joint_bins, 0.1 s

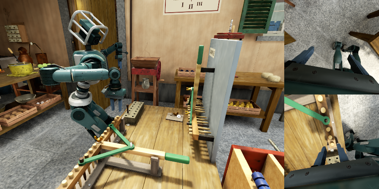R joints 83 131 -83 132 -86 89 -58, 162 -491 181, -1 0 -100, -85 52 1, 34. L joints 92 74 -65 133 110 -109 63, 298 280 279, 0 0 -100, 0 -100 0, 110. Torso joints 337. Base. Camera 93 -1266 571, 26 89 -37, 96 -28 -1

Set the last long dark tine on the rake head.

128 115 130 136 128 130 149 79 128 128 128 128 128 128 128 255 129 128 128 128
